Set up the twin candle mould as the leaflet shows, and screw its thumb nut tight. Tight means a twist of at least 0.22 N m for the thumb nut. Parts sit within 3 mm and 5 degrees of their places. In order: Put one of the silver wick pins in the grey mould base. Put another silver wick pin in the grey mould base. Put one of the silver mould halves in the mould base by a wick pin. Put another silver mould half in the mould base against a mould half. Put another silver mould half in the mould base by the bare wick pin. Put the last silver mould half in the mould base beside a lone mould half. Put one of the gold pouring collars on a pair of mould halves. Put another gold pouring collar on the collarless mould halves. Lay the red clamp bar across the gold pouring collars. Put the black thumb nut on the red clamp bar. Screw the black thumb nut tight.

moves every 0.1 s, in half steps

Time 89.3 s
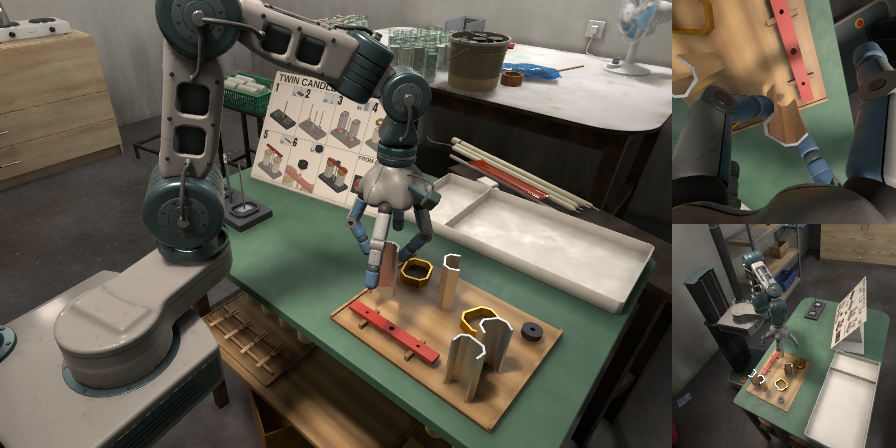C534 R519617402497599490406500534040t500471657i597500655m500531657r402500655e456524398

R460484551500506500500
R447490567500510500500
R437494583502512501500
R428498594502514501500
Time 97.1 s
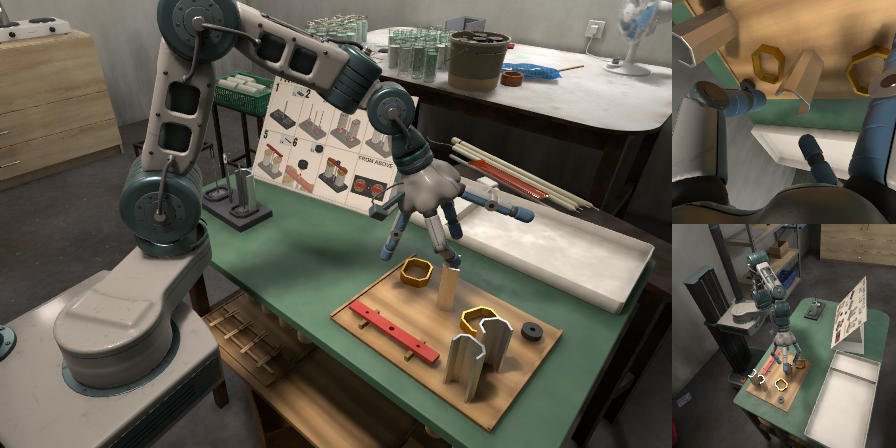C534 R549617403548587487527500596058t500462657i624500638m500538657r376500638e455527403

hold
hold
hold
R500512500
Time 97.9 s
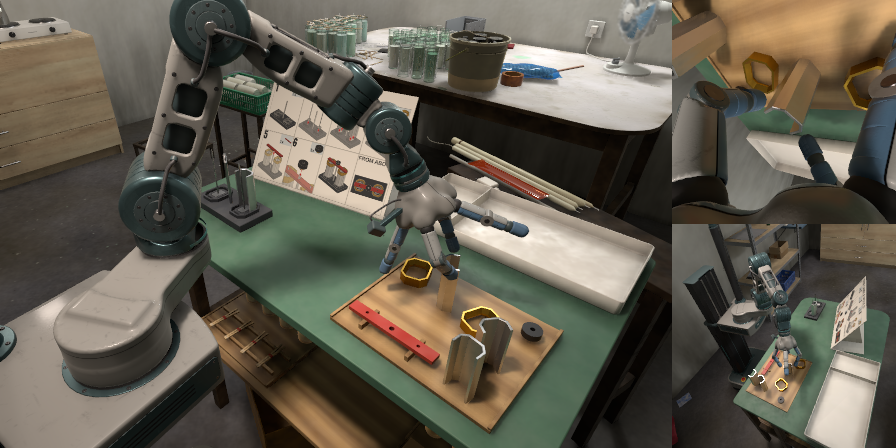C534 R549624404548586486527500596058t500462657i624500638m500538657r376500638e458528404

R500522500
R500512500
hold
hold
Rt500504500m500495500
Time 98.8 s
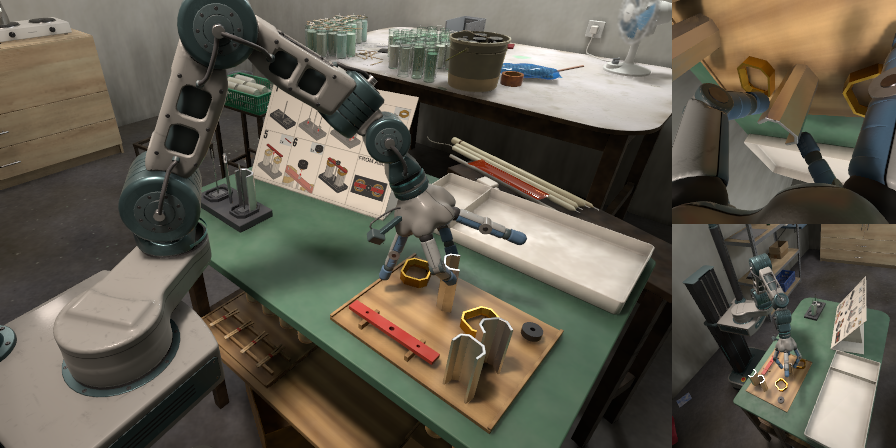C534 R549627404549586486527500596047t500466657i624500638m500533657r376500638e460529405

Rt500504500m500495500
Rt500501500m500499500
Rt500505498i499500501m500491496r501500501
Rt500510496i496500504m500483493r504500504
Rt500514494i493500506m500476489r507500506
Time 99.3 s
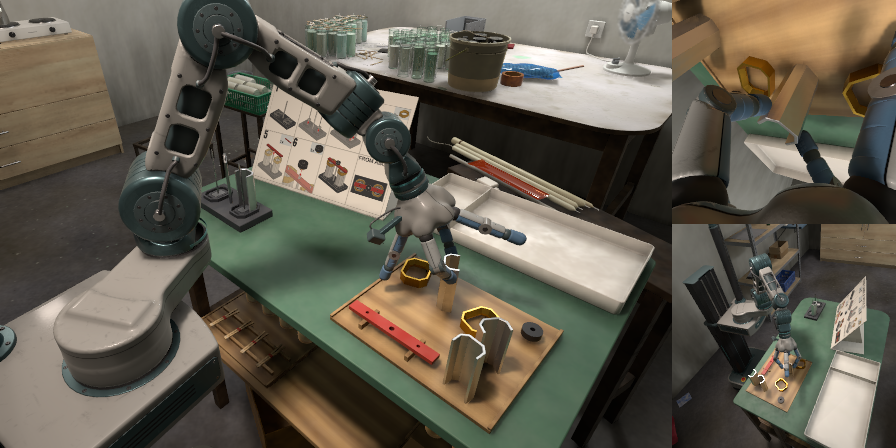C534 R549627404549586486527500596041t500469657i623500639m500530657r377500639e460529405

R500494500t500514494i493500506m500478490r507500506
R500484500i493500506m500478490r507500505
R500474500i493500505r507500505
R500466500i493500505r507500505
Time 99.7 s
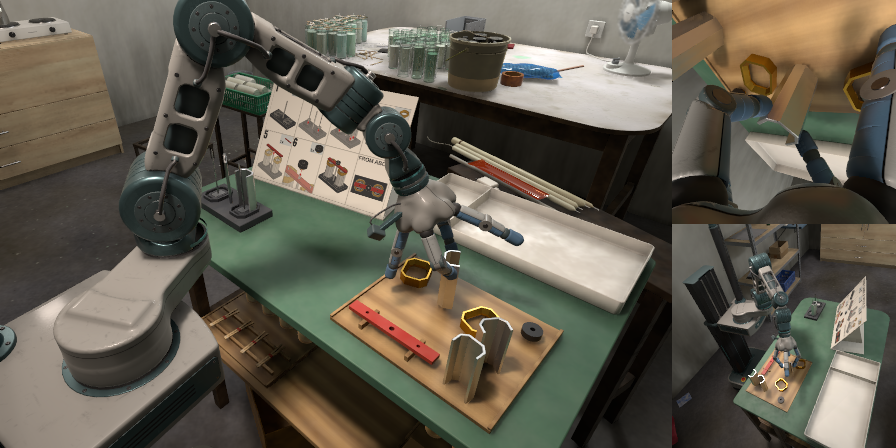C534 R549624404549586486527500596040t500470656i614500646m500529657r386500646e458528404

R500464500i494500504r507500505
R500470500i493500504r507500505
R500482500i494500504r507500504
Ri494500504
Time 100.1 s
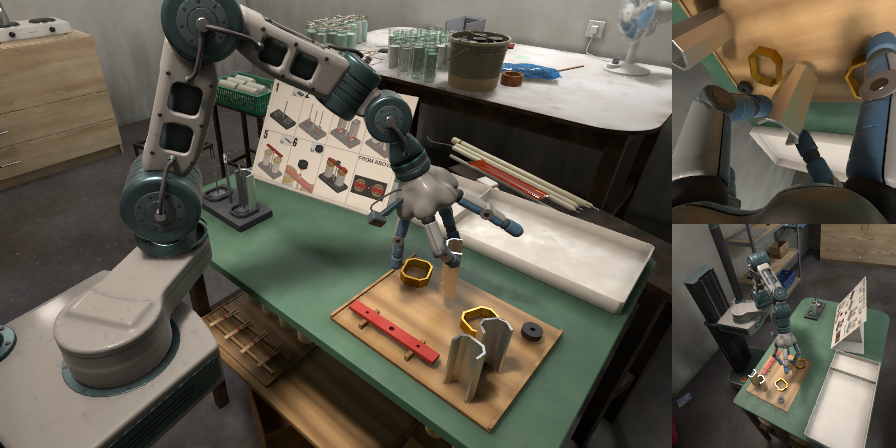C534 R549618404549586486527500596040t500470656i606500651m500529657r394500652e455527404

Ri495500503
Ri498500501r504500502
hold
R497498501m500477490r504500502
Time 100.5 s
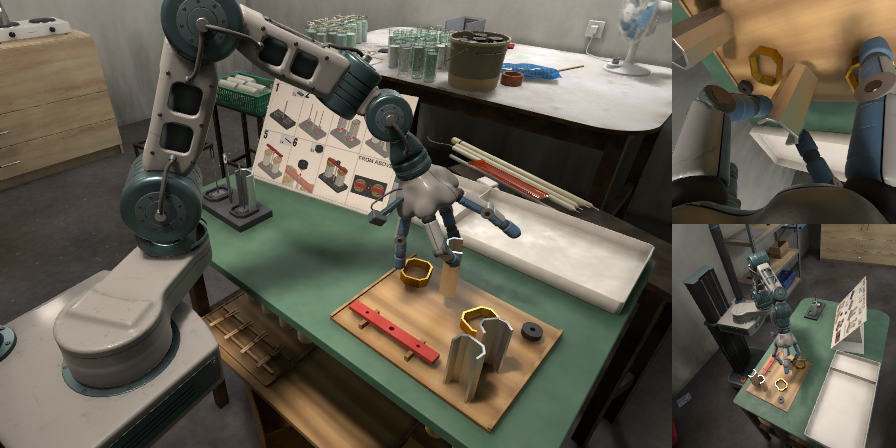C534 R549618404549586486527500596040t500470656i603500654m500529657r399500654e455527404

R486490507500496500500i499500500r503500501
R469482518499494502500
R447484530499490504500i498500501r502500501
R429490543500486504500i496500502
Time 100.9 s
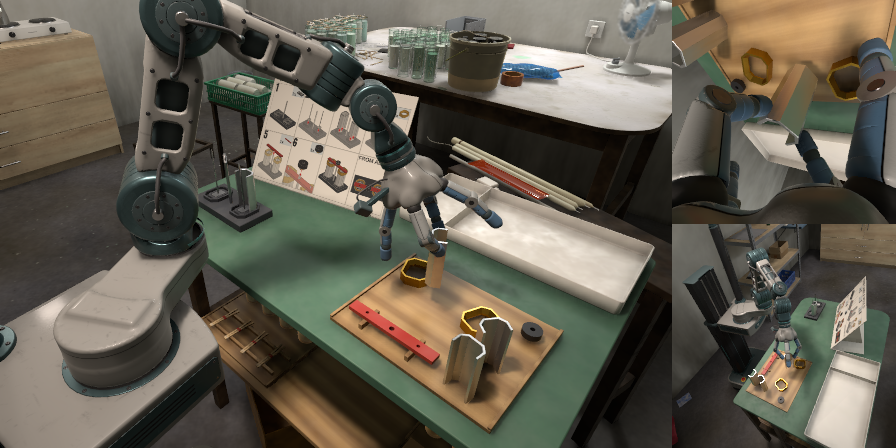C534 R541616408548587489521501598040t500470656i601500654m500529657r402500655e449525404

R413496551500480504500
R404496557500476506500
R399498559500474506500
R398500561500472506500
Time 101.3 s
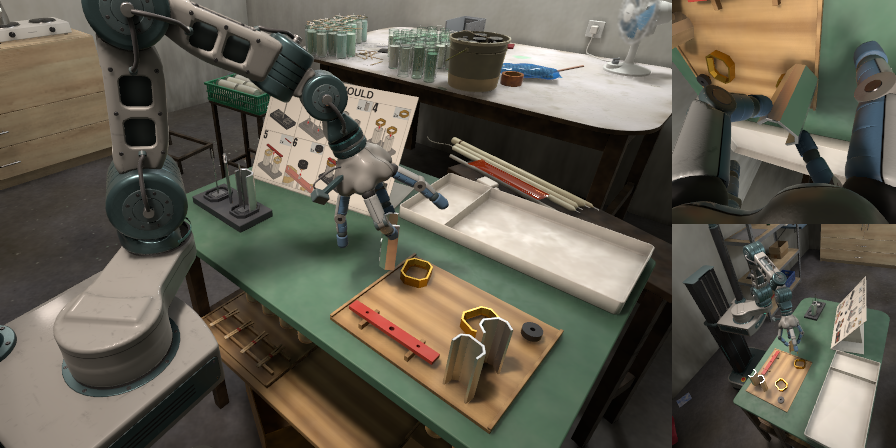C534 R520615421546589497504501600040t500470656i598500656m500529657r402500656e433523403

R398500561500470506500
R399500559500470506500
R399500559500470504500
R399498559500468504500
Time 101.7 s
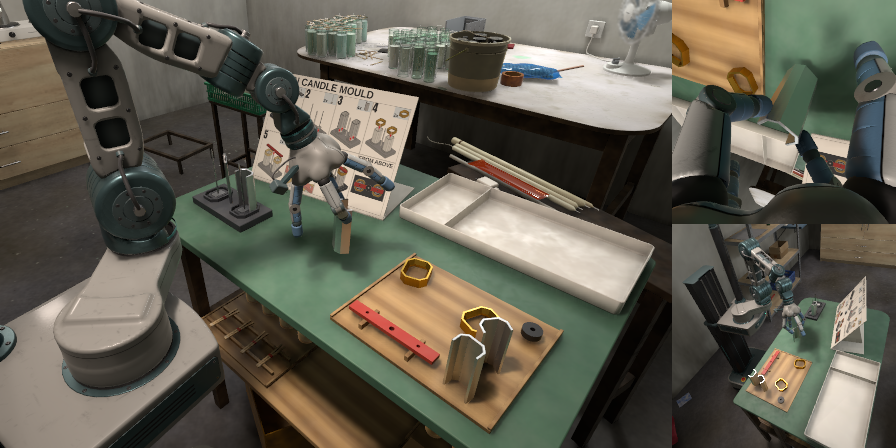C534 R499615433543590507481501598040t500470656i598500656m500529657r402500656e417522399

R399498559501466503500
R401500560501468503500e441502481
R401500560502468501500e446500485
R399500559502468501500e450498484
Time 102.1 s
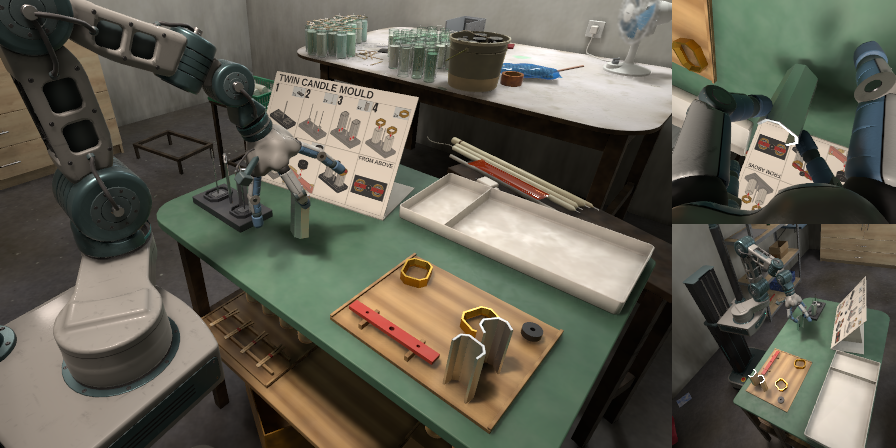C534 R477615446540590518458500591040t500470656i598500656m500529657r402500656e404523394

R401498560503468499500e457500478
R401498560503470499500e466500478
R398500561503472499500
R398500561503472497500
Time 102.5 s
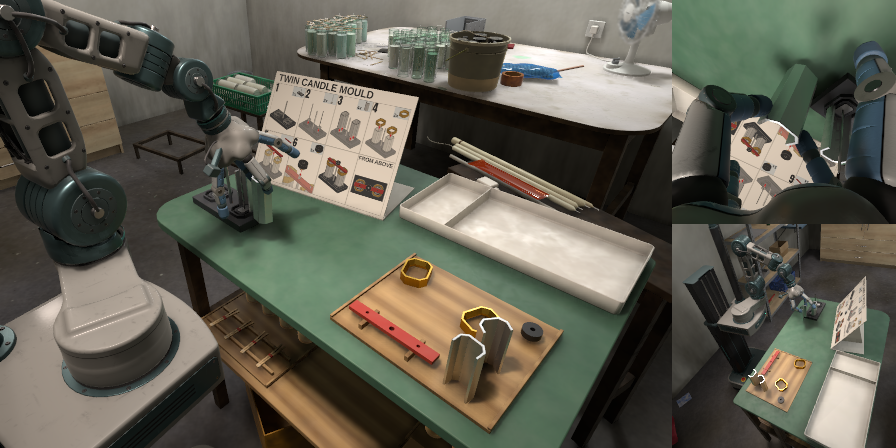C534 R455615459536589528440499580040t500470656i598500656m500529657r402500656e397522389

R402504562503474497500
R412506564503478497500
R438514564503484499500
R464520557503488499500
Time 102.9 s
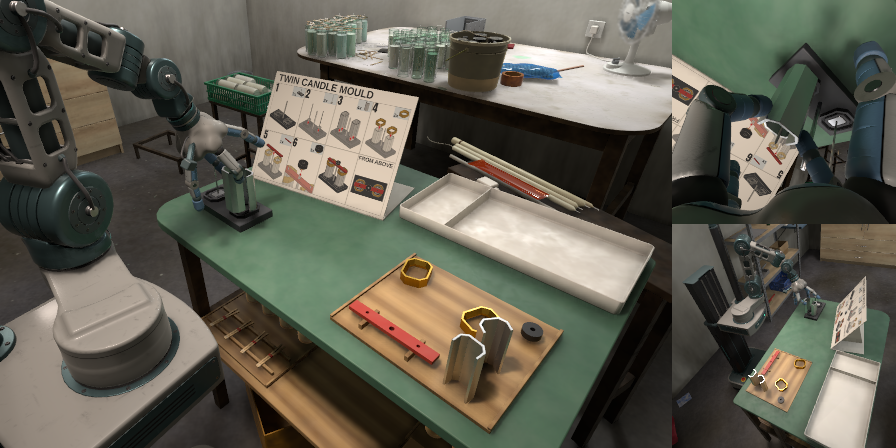C534 R439617473534588534429500570040t500470656i598500656m500529657r402500656e396522392

R492520542501492498500
R509514525
R511508511
hold
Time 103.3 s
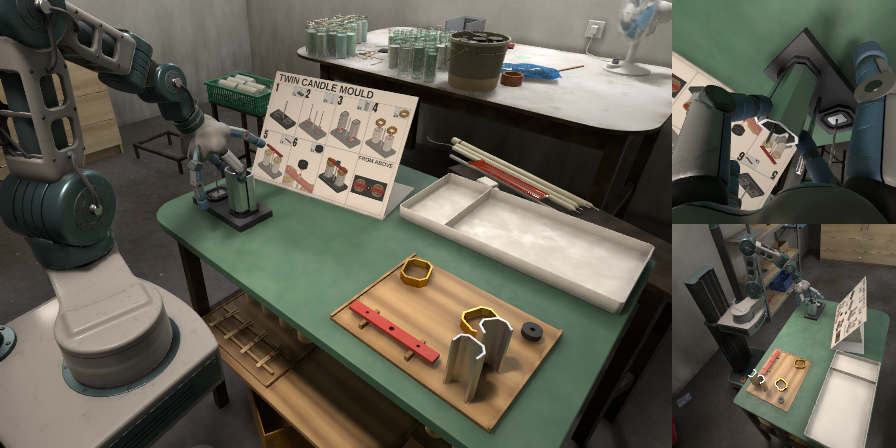C534 R440620478533588535427500569040t500470656i598500656m500529657r402500656e398523399

R500500500502500501500
hold
hold
hold
hold
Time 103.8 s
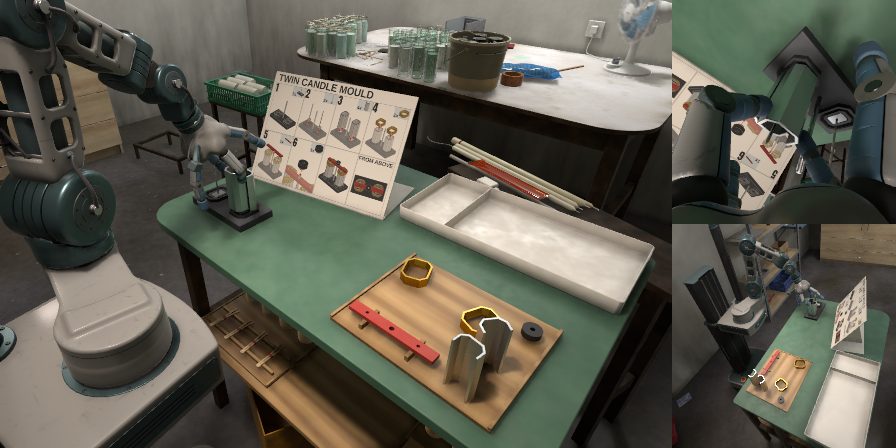C534 R440620478533587536427500569040t500470656i598500656m500529657r402500656e398523399

R502502501
R506508502
R506510502
R504510501500498500500
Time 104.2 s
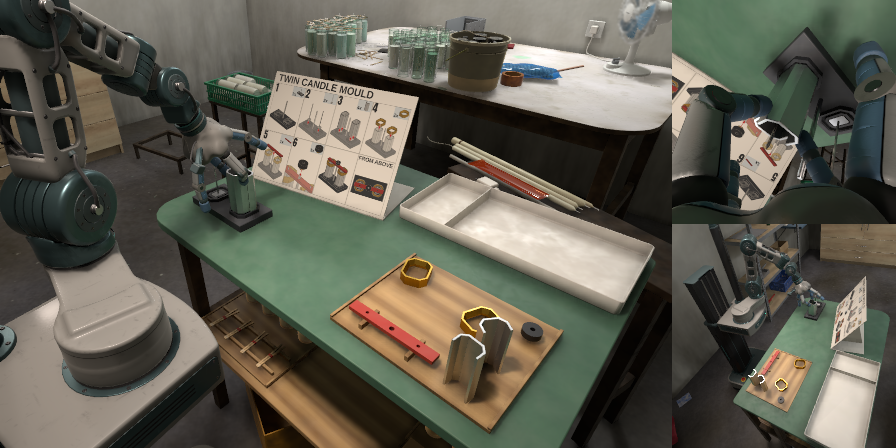C534 R441622478533587535427500569040t500470656i598500656m500529657r402500656e399523400

R502510501
R500510500
R500512500
R500510500
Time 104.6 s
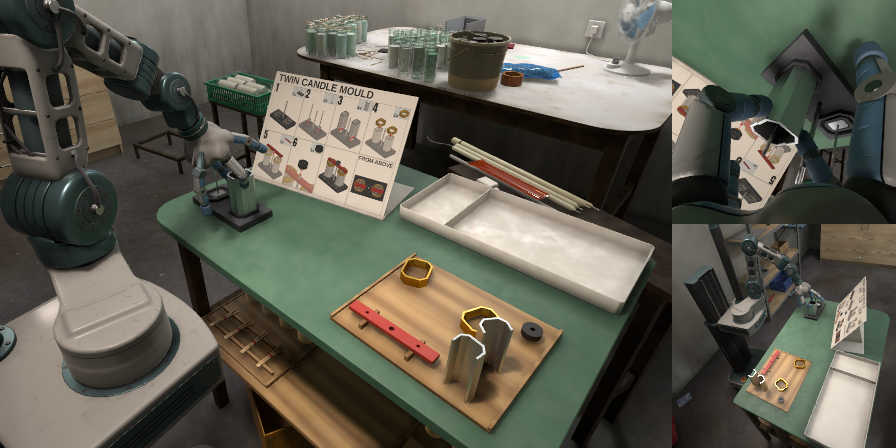C534 R441624478533587536427500568040t500470656i598500656m500529657r402500656e399523401

R500506500
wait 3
Rt500507498m500487495
Rt500501500m500499500
Rt500498500m500502500
Rt500496500m500504500
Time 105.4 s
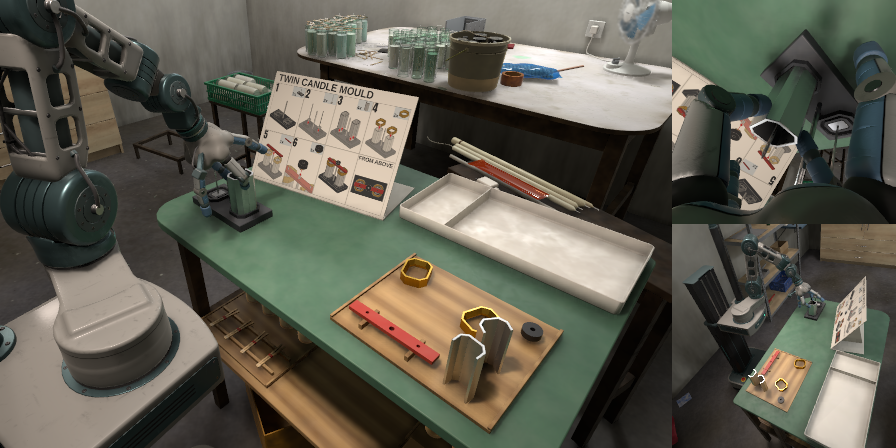C534 R441624478533587536427500568043t500468657i598500656m500530658r402500656e400523402

Rt500494500i506500497m500507500r494500497
Rt500494500i515500491m500507500r485500491
Rt500498500i520500487m500504500r483500490
Ri517500488r484500489
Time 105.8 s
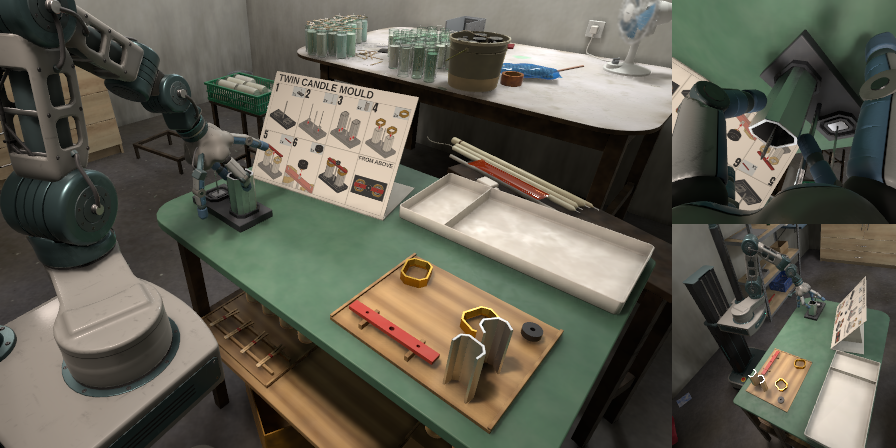C534 R441625478533587536427500568056t500462657i610500649m500537657r391500649e400523402

Rt500501501i512500491r487500490
Rt500500501i507500494r491500492
Ri504500496r494500495
Ri502500498
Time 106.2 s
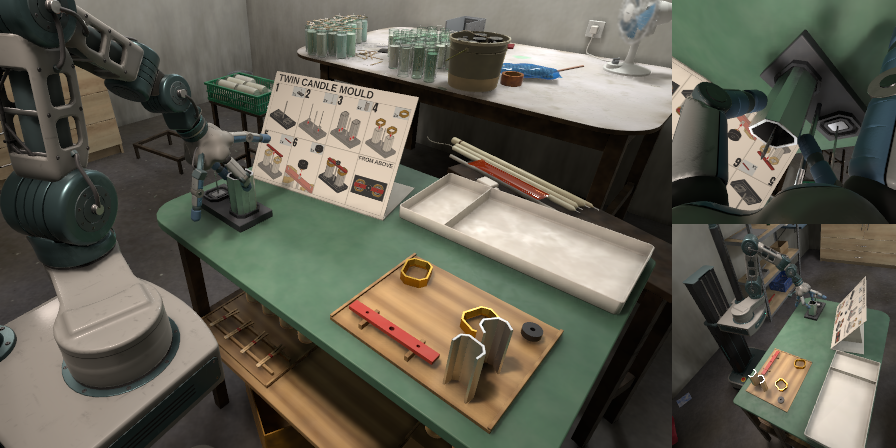C534 R441625478533587536427500568056t500463658i623500639m500537657r378500640e400523402

hold
R500498500i501500499
R503482499
R503460497499502502500t500499500m500501500
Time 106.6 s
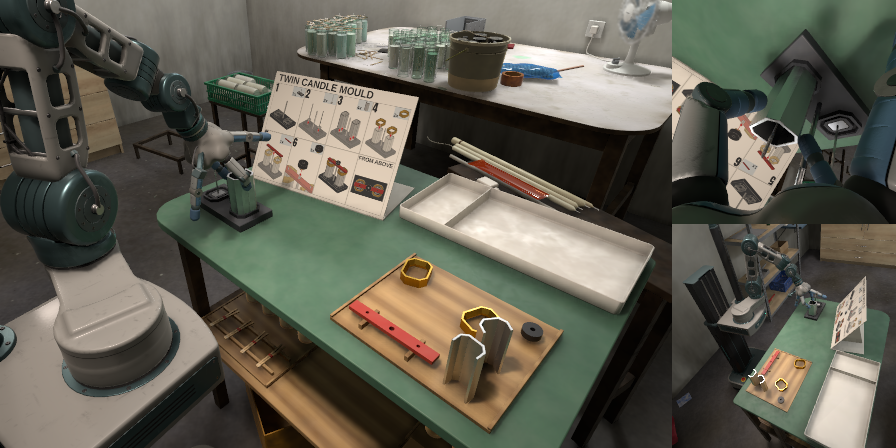C534 R441623478533587536427500568056t500463658i624500638m500537657r376500638e399523401

R517442483500508504500
R537436467502514512500
R561450445503524519500
R579468426504530523500
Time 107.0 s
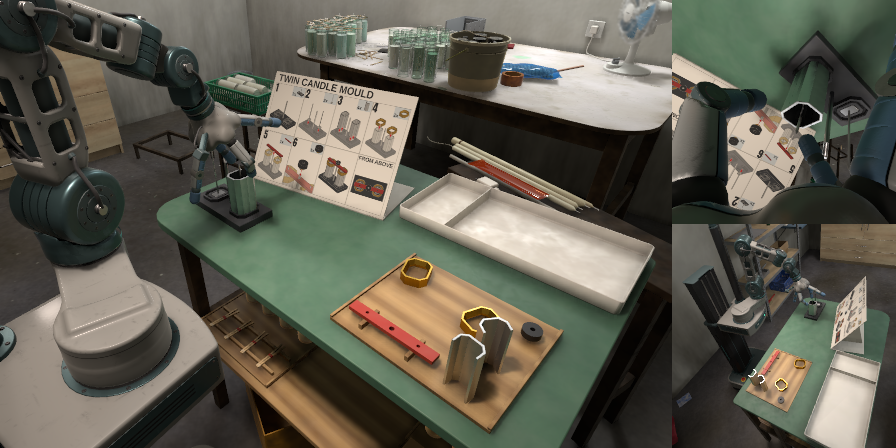C534 R448611471530589534434493575057t500462658i624500638m500538658r376500638e399522392

R590484415507536526500
R592492414509538525500e500504504
R591498413511542522500e503504520
R586500414512544518500
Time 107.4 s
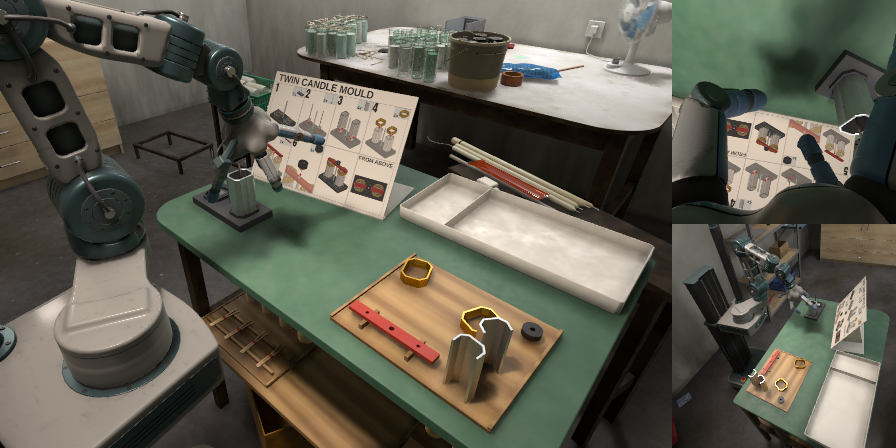C534 R466609454523592533460479589057t500462658i624500638m500538658r376500638e399523391

R585498416514546514500
R587498416513548512500
R585500417509550510500
R584500419508552507500
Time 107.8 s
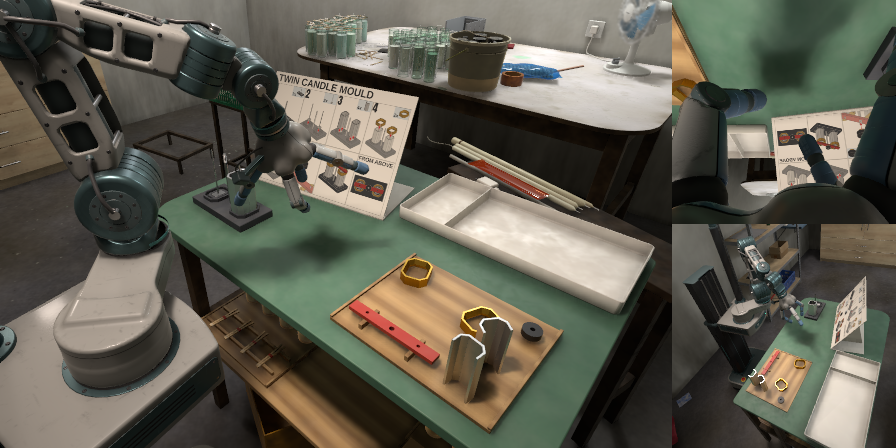C534 R484609436526591532495468595057t500462658i624500638m500538658r376500638e403524397

R584498419507552505500
R584498419507554505500
R584498419507554505500
R584500419507552505500
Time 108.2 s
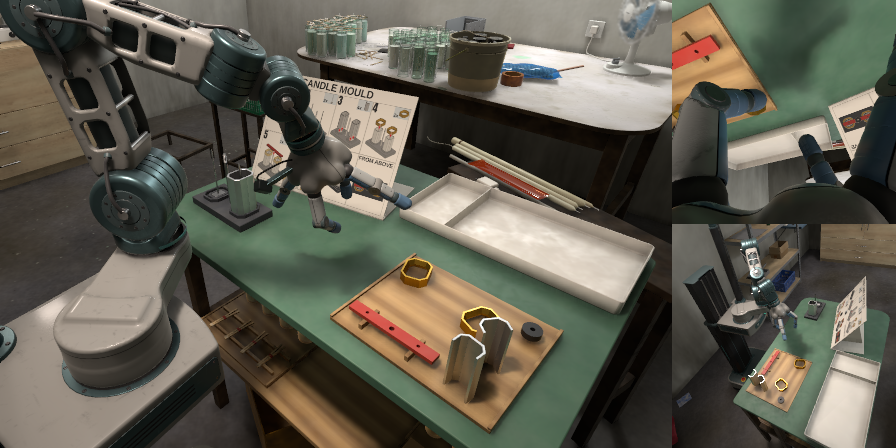C534 R502609419534591526532463587057t500462658i624500638m500538658r376500638e415523400

R584498419505552504500
R584498419502552505500
R583498421497552507500
R583498421490550513500
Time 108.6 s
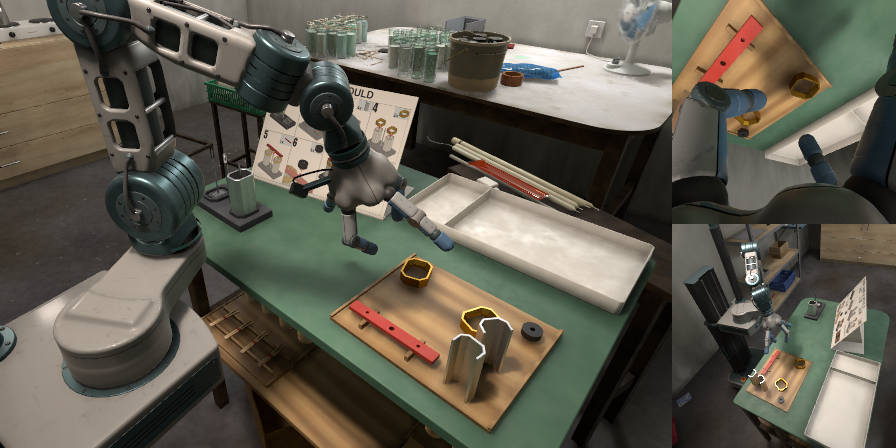C534 R520608401537592514564464568057t500462658i624500638m500538658r376500638e430522399

R584498424483550517500
R583498426477548519500
R583498428473546519500
R583500428471546519500
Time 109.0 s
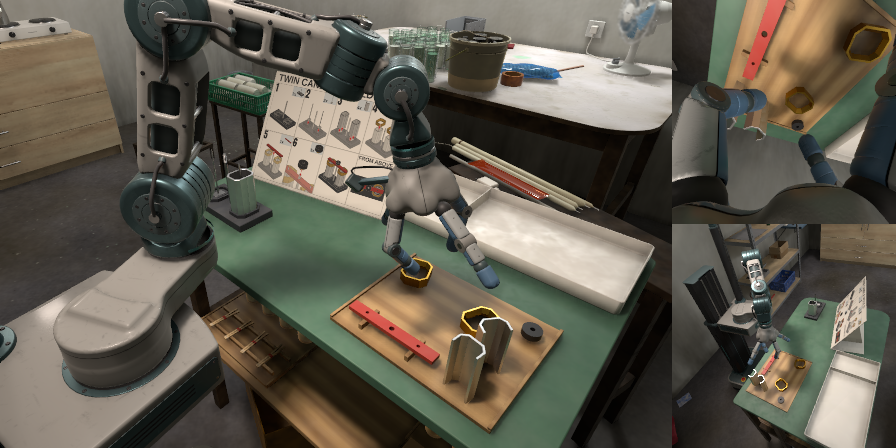C534 R538608384524596489588483544058t500462658i624500638m500538658r376500638e453525397

R583506428472542517500e640550511
R579512430473538515500e645558508
R563526443477532510500
R550540455483524504500
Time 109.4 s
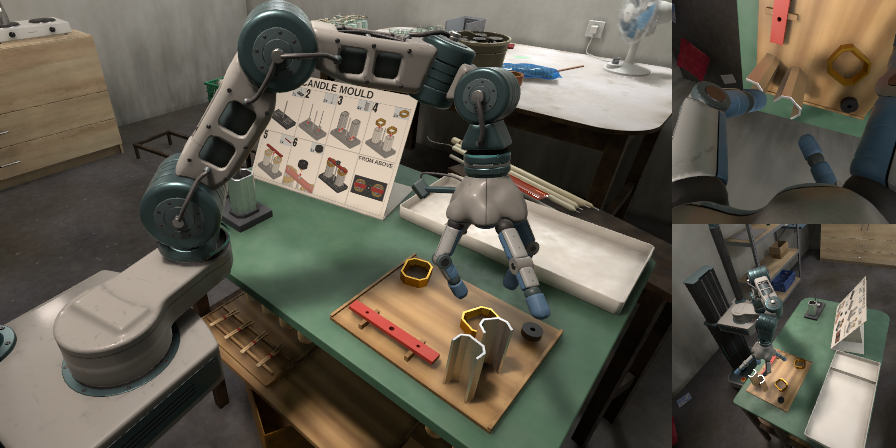C534 R553611370507594467598499518058t500462658i624500638m500538658r376500638e482535397

R527542474489512500500
R509534493
R500520500498500499500
hold
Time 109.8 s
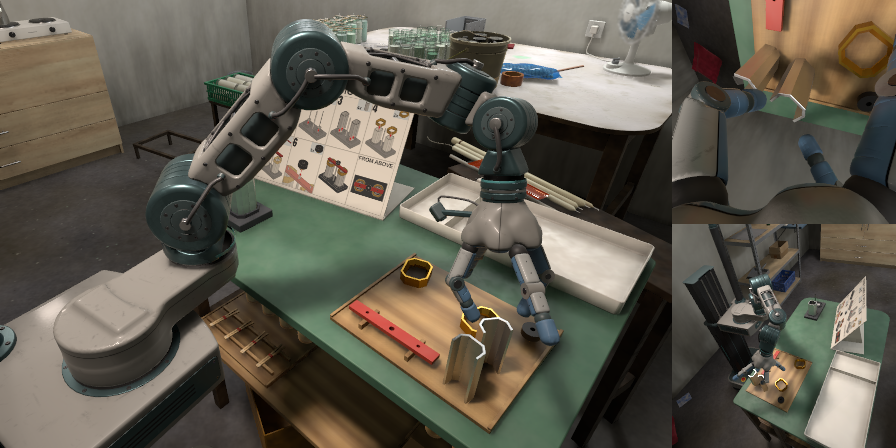C534 R557618366504593463599500512058t500462658i624500638m500538658r376500638e489540397

hold
hold
R499510502
R500524500
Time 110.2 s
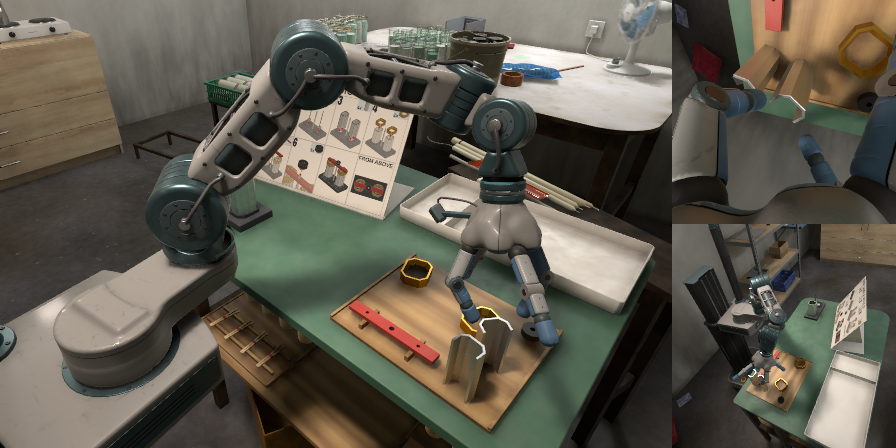C534 R557619366504593463599500512058t500462658i624500638m500538658r376500638e489540397

R500534500
R500536500501500498500
R499530502
R498522499
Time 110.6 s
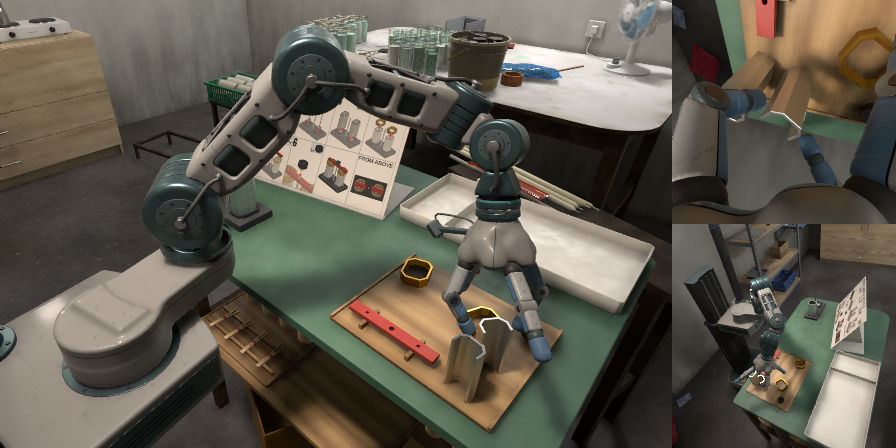C534 R557626366505593463599500512058t500462658i624500638m500538658r376500638e489542397

R500512500
hold
hold
Rt500506500m500495500
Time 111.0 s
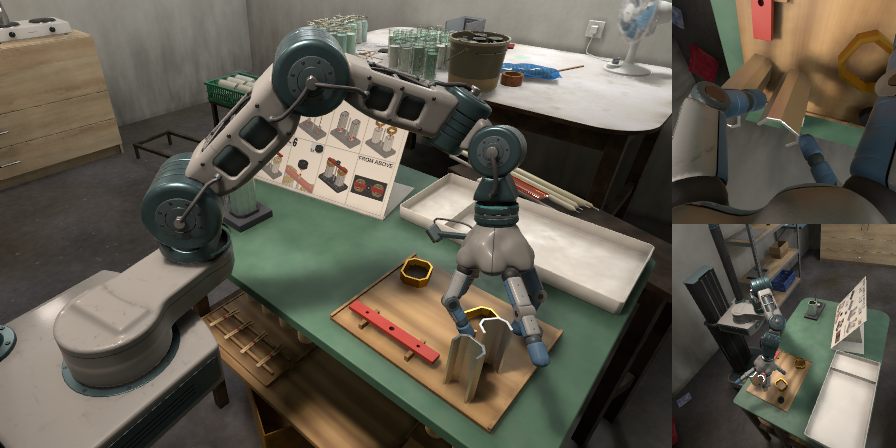C534 R557627366505593463599500512057t500462658i624500638m500538658r376500638e489542397

hold
Rt500506500m500495500
Rt500506500m500495500
Rt500506500m500495500
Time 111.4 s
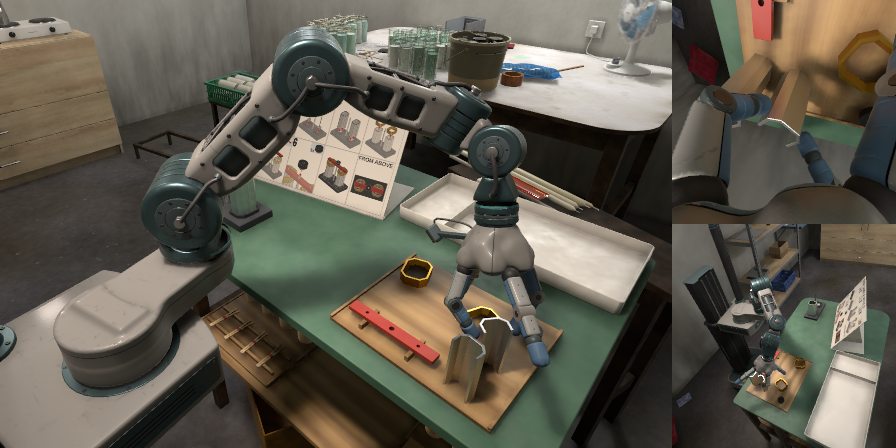C534 R557627366505593463599500512044t500470658i624500638m500532658r376500638e489542397

Rt500501500m500495500
Rt500505498i499500501m500491497r501500501
Rt500511495i495500504m500483493r506500505
R500498500t500517492i493500506m500477489r507500506
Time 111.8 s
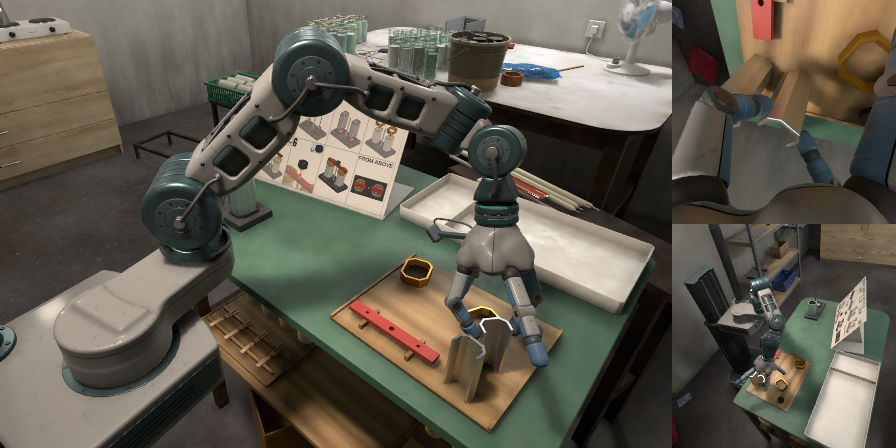C534 R557627366505593463599500512041t500471657i621500640m500530658r379500641e489542397

R500490500i493500505r507500506
R500480500t500516493i493500505m500476489r507500505
R500470500t500515494i493500505r507500505
R498464499i493500505r507500505
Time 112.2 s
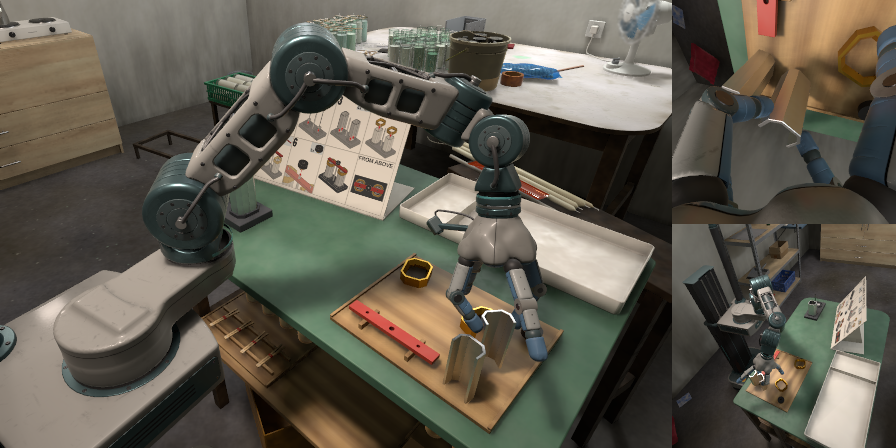C534 R557622366505593463599499512040t500472657i613500646m500531658r388500648e489541397

R500466500i493500504r507500505
R500474500i493500504r507500505
R500488500i494500504
R500496500
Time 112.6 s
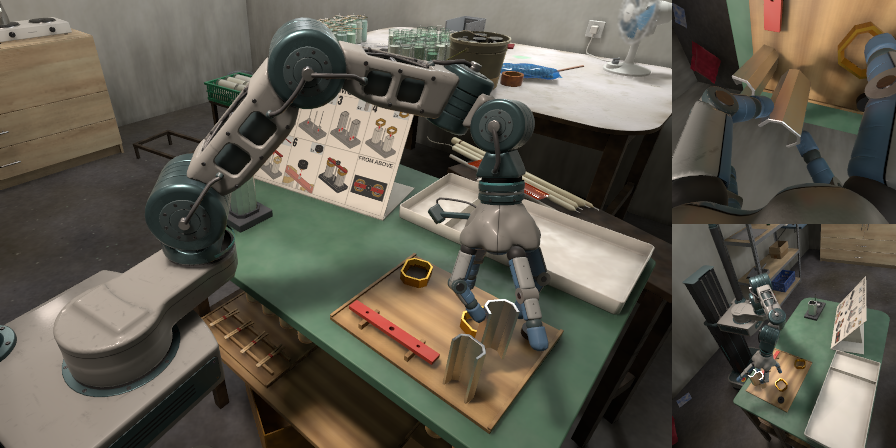C534 R557618366505593463599499512040t500472657i605500651m500531658r395500653e488539397

Ri496500503r498500499
Ri494500503r497500498
Ri493500503r496500498
R491494505499498502500
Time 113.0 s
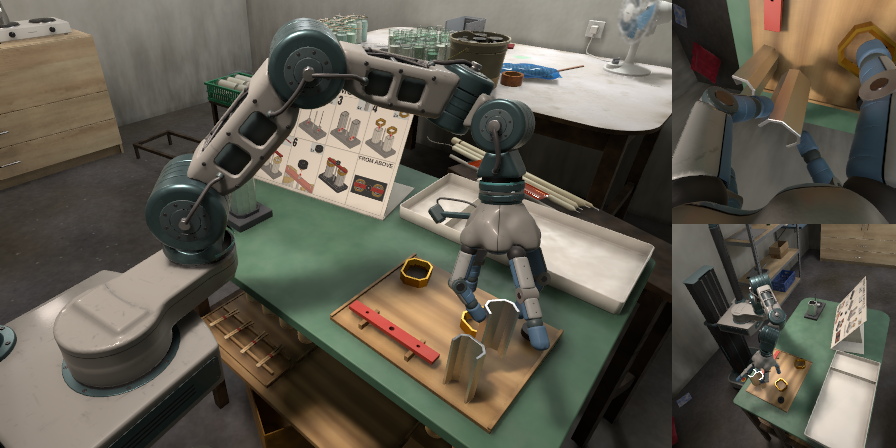C534 R557618366505593463599500512040t500472657i599500655m500531658r392500651e488539397

R479486515501494503500
R461482532503488503500
R443484546505482504500
R426490561506478507500
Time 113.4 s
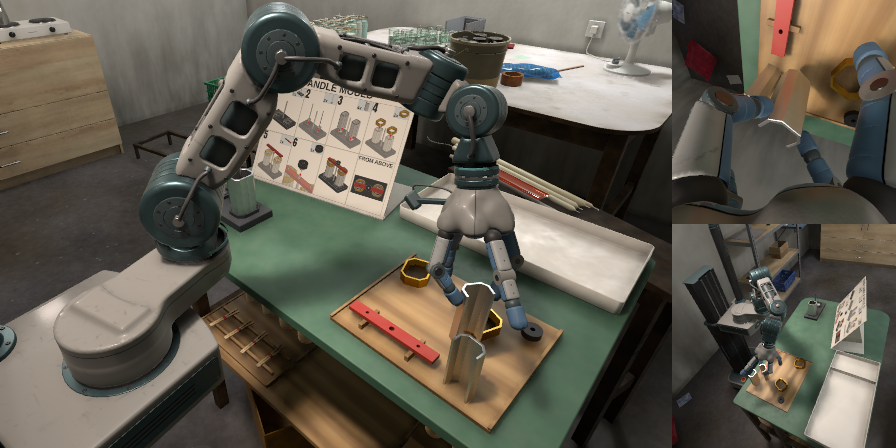C534 R547615374506594466597502523040t500472657i597500655m500531658r391500651e480535400

R414494571507472509500
R408494575507468509500
R405494576508466507500e400474518
R406496574510464508500e402480515
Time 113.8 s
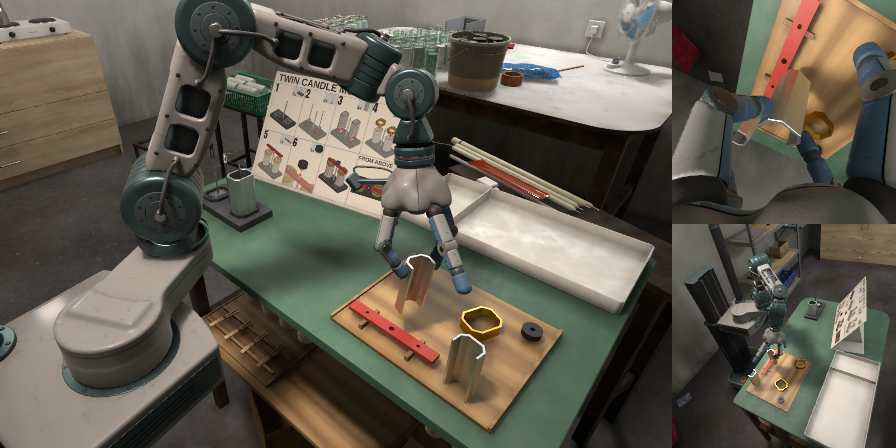C534 R528614390509596472589505545040t500472657i597500655m500531658r391500651e459528404

R408496575510462508500
R410496574508460507500
R411496572508458507500
R411496572508458507500
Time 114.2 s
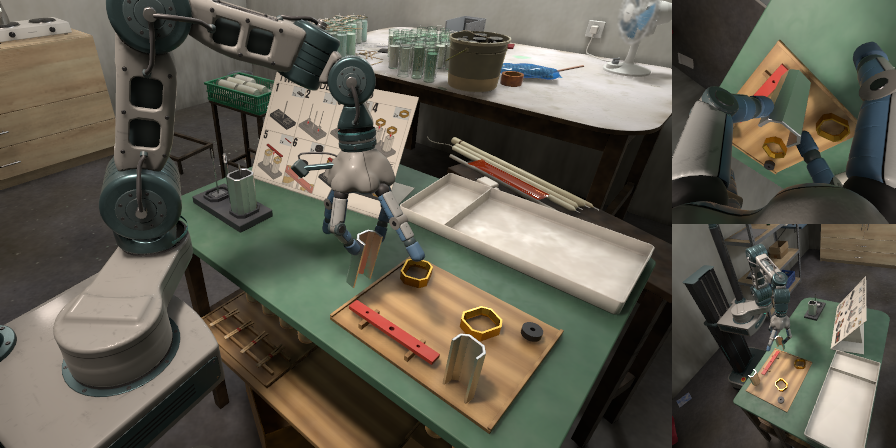C534 R508614406511598481571506570040t500472657i597500655m500531658r391500651e439524405

R411498572509458506500
R413498573509456504500
R412496570509456504500
R412496568507456503500
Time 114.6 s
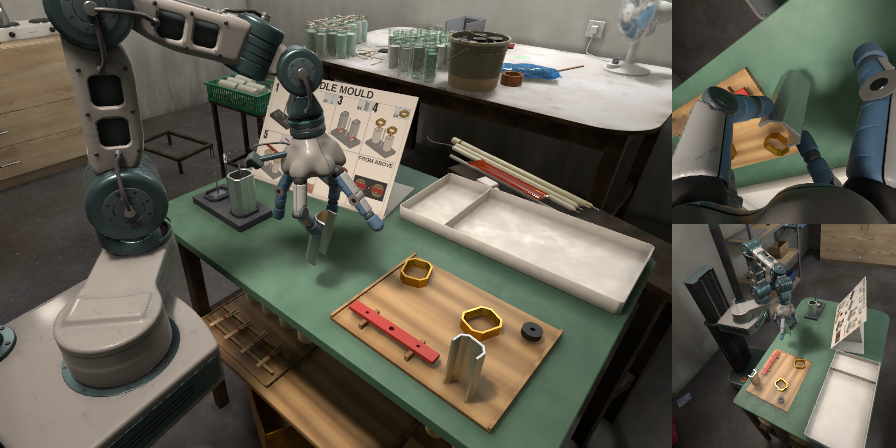C534 R490613421514599490545502589040t500472657i597500655m500531658r391500651e422522402

R414496571507456503500
R414496571508456501500
R414498571507456499500
R414498571507454499500t500514495i500500501m500475488
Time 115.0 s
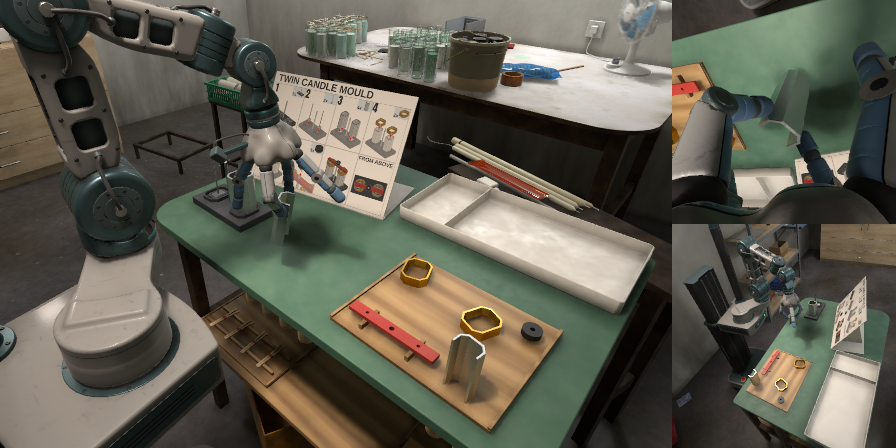C534 R471613436516599500514498599040t500472657i597500655m500531658r391500651e409522397

R414496571506454496500
R412496570506456496500
R412498570506458496500
R411498572507458494500e474500490
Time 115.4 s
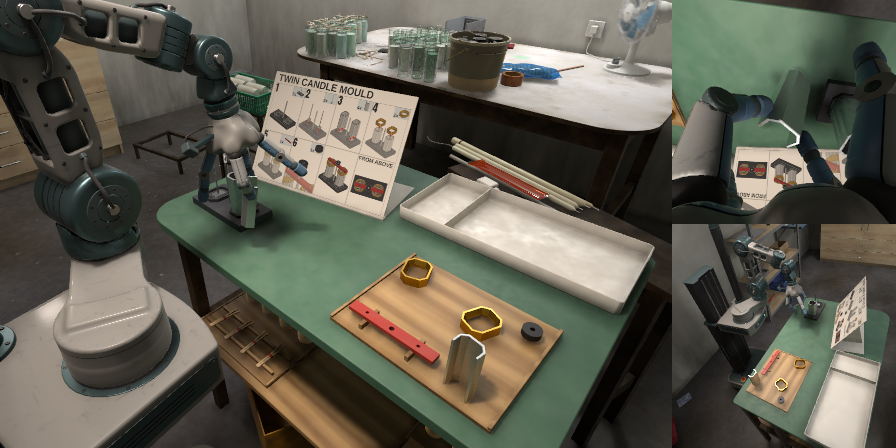C534 R453612452518598509481494598040t500471657i598500656m500530657r391500651e402522392

R411496572505458493500e475500497
R409496571506460491500
R410496574506460491500
R411498577504462491500
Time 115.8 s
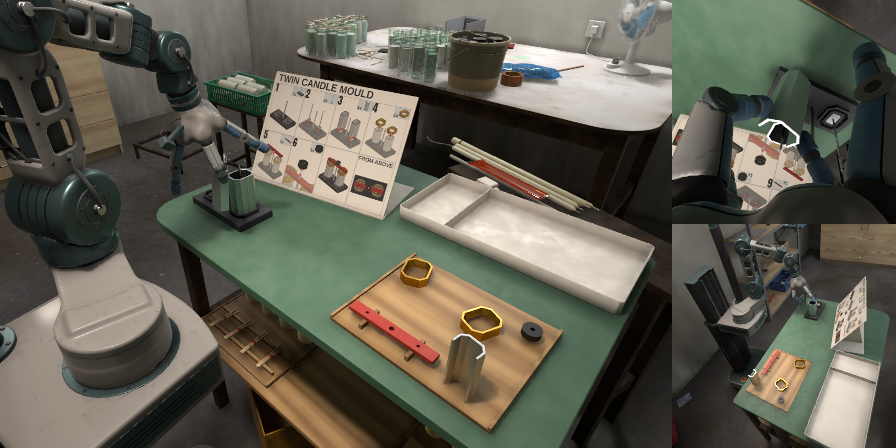C534 R433612467520596518453494588040t500471657i597500656m500530657r391500651e398522392

R408500580504464491500
R417506583504466491500
R432514589504468491500
R461524586503474493500
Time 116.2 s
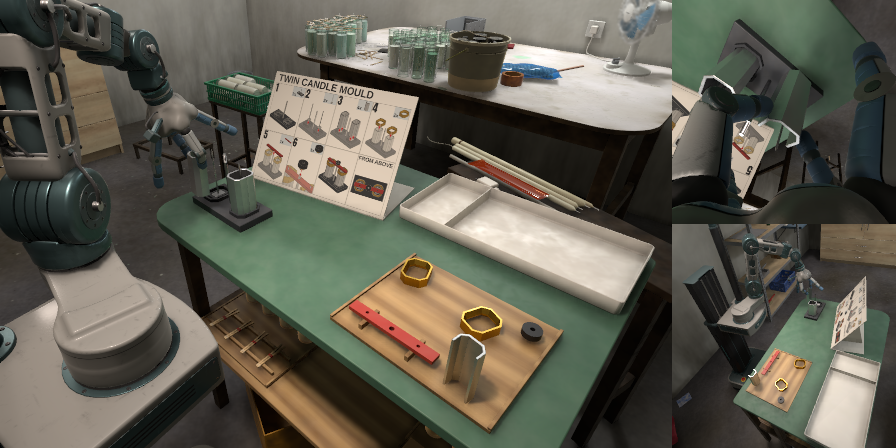C534 R417614486522594524433497574040t500471657i597500656m500530657r391500651e396524402

R494532573502480494500
R520530551503486497500
R526522532
R519512518503498499500
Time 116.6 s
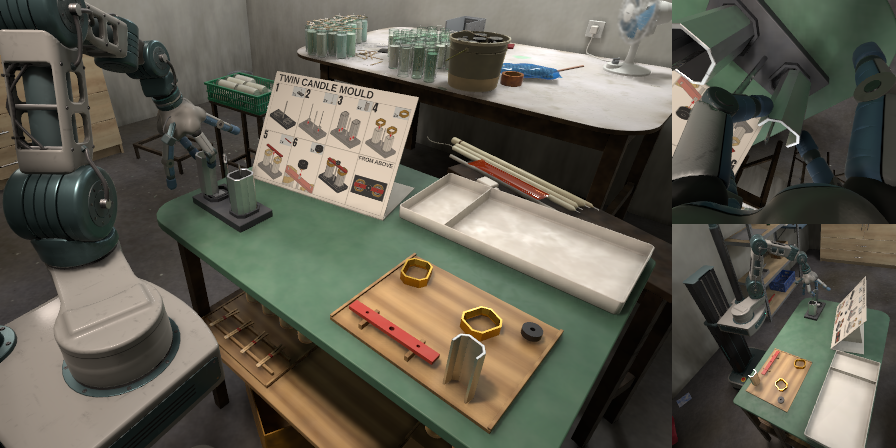C534 R420619496522594527427498568040t500471657i597500656m500530657r391500651e398526414

R509506506
hold
hold
hold
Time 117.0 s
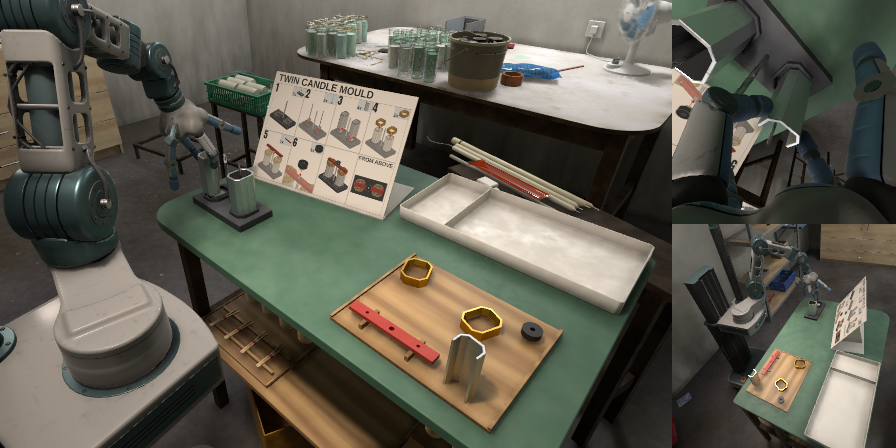C534 R420620496523593528427498568040t500471657i597500656m500530657r391500651e398527415

R502500501
R504504501
R503506503498502499500
R503510503497502497500
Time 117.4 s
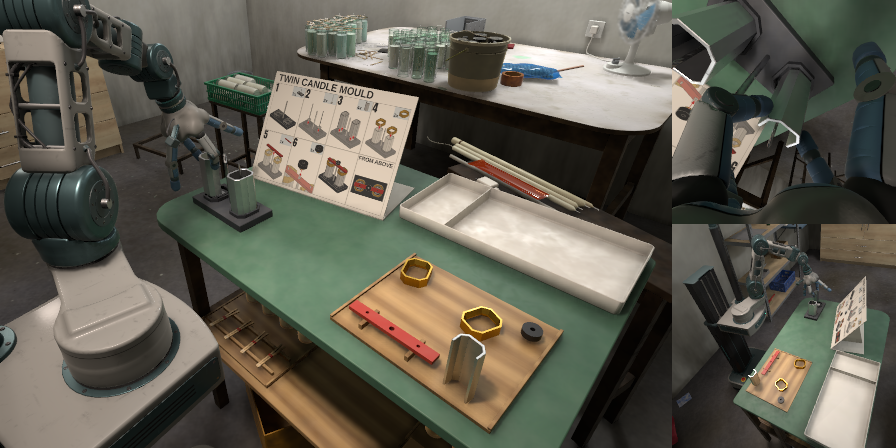C534 R421621497523593527427499568040t500471657i597500656m500530657r391500651e398527416

R503510503
R501510503
R502510501
R500512500
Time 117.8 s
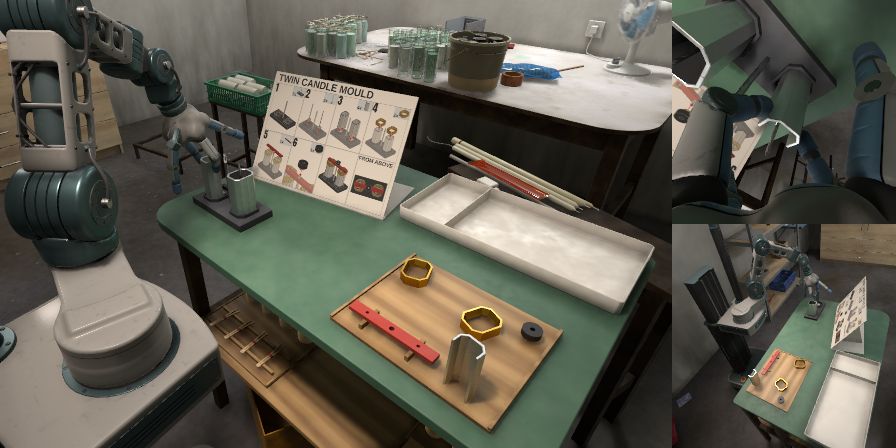C534 R421623497524593526427500569040t500471657i597500656m500530657r391500651e398528418

R500510500
R501506498
hold
R500502500
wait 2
